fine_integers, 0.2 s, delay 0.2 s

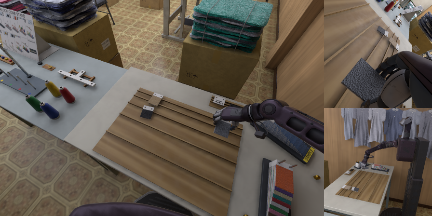R 484 -154 886, 6 -1 -100, 19 98 0, 54, tips 13 5 105, 18 71 106, 3 72 105, -10 72 102, -23 69 92. Base. Head 15 54. Camera 121 16 1437, 56 15 -81, 26 -96 0
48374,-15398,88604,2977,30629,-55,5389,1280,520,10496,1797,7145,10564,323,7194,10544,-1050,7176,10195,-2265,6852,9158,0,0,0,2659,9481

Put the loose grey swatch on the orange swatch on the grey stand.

43074,-25241,89778,2859,30649,-34,3898,1284,1648,10485,1783,6478,10551,329,6838,10517,-1045,7047,10197,-2270,6834,9161,5,21,2,2659,9481
